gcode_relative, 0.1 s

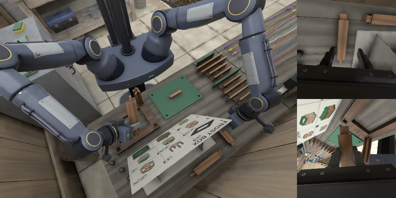R 432 -124 199, -27 62 -74, -66 -67 -32, 29. L 588 270 105, 2 -19 -98, 14 -97 19, 55. Base. Camera 646 -93 777, -46 11 -88, 39 92 -9

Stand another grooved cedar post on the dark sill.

T1 G91 G1 X-3.7 Y-14.2 Z-4.7 A2.1 B2.6 C-2.3 S1.4
T2 G91 G1 X0.1 Y0.2 Z-0.7
